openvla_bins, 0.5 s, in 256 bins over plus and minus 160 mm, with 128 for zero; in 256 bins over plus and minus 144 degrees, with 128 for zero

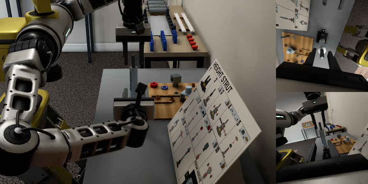R -12 2 1001, -2 -46 89, 100 -1 1, 37. L -15 -104 1111, 0 89 46, -100 1 -1, 38. Base. Camera 669, 0 -89 -46

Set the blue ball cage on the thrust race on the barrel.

128 128 128 128 128 128 86 138 102 137 128 132 130 89 128 128 128
